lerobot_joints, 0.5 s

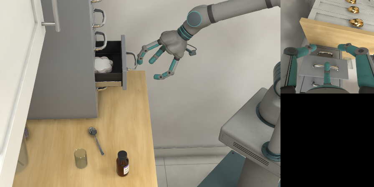R joints -28 -22 22 117 26 27 -107, 484 242 134, 44 46 -77, -49 84 23, 79, tips 0 -51 179, 43 25 179, -42 23 179. Camera -288 1202 1092, 48 -57 -67, -75 -66 2
{"j1.pos": -28.0, "j2.pos": -22.2, "j3.pos": 22.4, "j4.pos": 116.6, "j5.pos": 26.1, "j6.pos": 27.5, "j7.pos": -107.1, "grip.pos": 43, "thumb_x.pos": 0.0, "thumb_y.pos": -50.7, "thumb_z.pos": 179.0, "index_x.pos": 43.2, "index_y.pos": 24.7, "index_z.pos": 178.8, "middle_x.pos": -42.0, "middle_y.pos": 23.4, "middle_z.pos": 178.7}

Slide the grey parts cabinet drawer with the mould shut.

{"j1.pos": -31.3, "j2.pos": -10.4, "j3.pos": 22.3, "j4.pos": 105.2, "j5.pos": 22.5, "j6.pos": 25.6, "j7.pos": -101.4, "grip.pos": 46, "thumb_x.pos": 0.0, "thumb_y.pos": -51.0, "thumb_z.pos": 179.1, "index_x.pos": 43.2, "index_y.pos": 24.8, "index_z.pos": 178.8, "middle_x.pos": -49.9, "middle_y.pos": 28.3, "middle_z.pos": 179.7}
